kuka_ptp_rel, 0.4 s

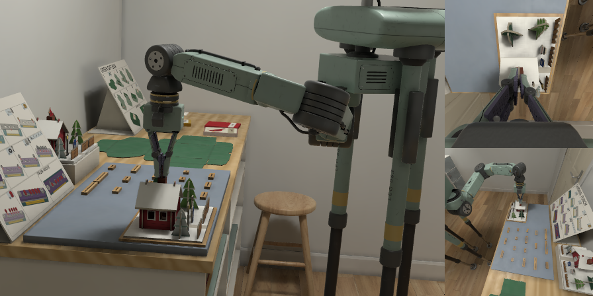R joints -64 104 75 108 -108 -99 65, 672 58 153, 0 -1 -100, -93 37 -1, 3. Torso joints 618. Base. Camera 958 1400 516, -30 -93 -22, -96 29 5

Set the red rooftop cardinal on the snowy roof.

PTP_REL {A1 -0.16, A2 -0.23, A3 0.14, A4 0.31, A5 0.19, A6 0.14, A7 -0.07}
GRIP(0.0)
